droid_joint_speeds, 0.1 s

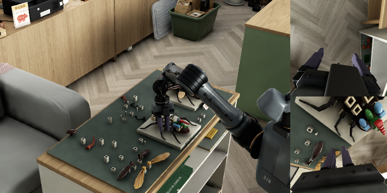R joints 141 20 90 108 70 46 65, 195 -600 955, 5 26 -96, -97 26 2, 23. L joints 22 -10 -37 90 13 -114 26, 462 -37 707, 0 0 -100, 0 -100 0, 94. Torso joints 251. Base. Camera 1135 634 2110, -47 -70 -54, -84 55 2

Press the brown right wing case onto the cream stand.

[0.58, 0.31, 0.81, -0.30, -0.40, 0.19, 1.89, 0.76, 0.00, 0.00, 0.00, 0.03, 0.00, -0.03, 0.01, 0.00, -0.011, 0.000, 0.000, 0.00]
